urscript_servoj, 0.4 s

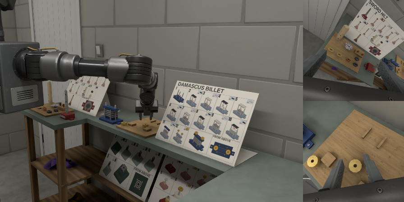R joints 91 71 -109 103 -34 2 -97, 567 -404 885, 49 39 -78, 62 -78 0, 42. L joints 33 147 -40 144 -5 12 -32, 351 426 1176, 73 -23 -64, 2 -93 36, 110. Torso joints 698. Base. Camera -618 -1226 1306, 81 54 -23, 56 -83 1
servoj([1.5965, 1.2359, -1.8979, 1.8004, -0.6011, 0.0266, -1.6977]) # right
rq_move(159) # right
servoj([0.5830, 2.5578, -0.7042, 2.5114, -0.0857, 0.2109, -0.5631]) # left
rq_move(0) # left
set_torso([0.698])
set_base([0.000, 0.000, 0.0000])

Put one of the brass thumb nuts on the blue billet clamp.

servoj([1.5589, 1.2421, -1.8900, 1.8665, -0.5644, -0.1331, -1.5742]) # right
servoj([0.5840, 2.5585, -0.7045, 2.5120, -0.0857, 0.2112, -0.5631]) # left
